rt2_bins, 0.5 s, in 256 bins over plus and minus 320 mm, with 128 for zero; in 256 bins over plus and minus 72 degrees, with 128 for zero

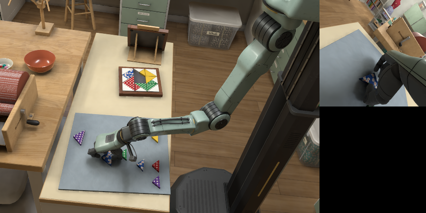R 630 176 15, 0 -21 -98, 100 2 0, 28, tips 22 23 129, 22 89 131, 8 52 90, -13 48 79. Base. Camera 514 1056 1169, -6 -73 -68, -99 -4 13

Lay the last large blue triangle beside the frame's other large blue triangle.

0 128 128 127 128 128 128 203 128 130 128 128 126 128 128 128 128 128 128 128 128 128 128
